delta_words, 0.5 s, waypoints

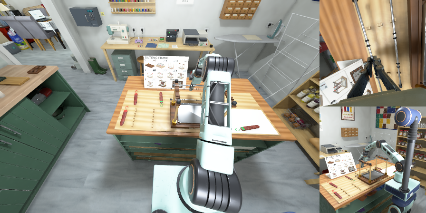R 281 624 742, 0 96 28, -1 28 -96, 6. Base. Camera 719, 0 76 65, 100 0 0

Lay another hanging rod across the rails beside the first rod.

R left 2 up 173 near 75 tipaway 1 ccw 1 tipleft 1 close 6 B500500500
